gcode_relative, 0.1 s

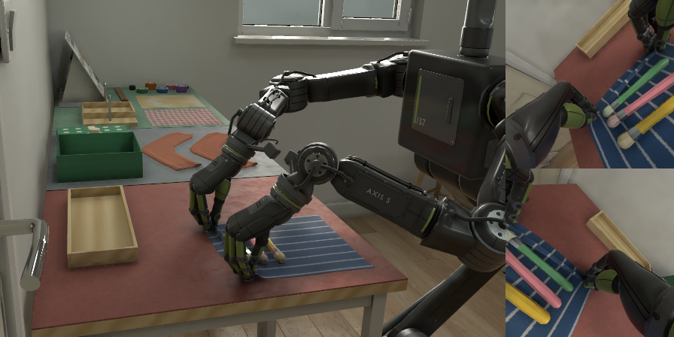R 616 19 16, -2 -1 -100, 99 17 -2, 0, tips 15 43 126, 22 54 127, 3 52 126, -12 47 122, -27 49 109. L 602 214 16, 1 -1 -100, -98 18 -1, 0, tips 14 -40 126, 21 -51 126, 4 -52 126, -12 -47 122, -28 -49 109. Base. Camera 874 1030 476, -31 -90 -31, -95 31 4

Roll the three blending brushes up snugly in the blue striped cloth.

G4 P0
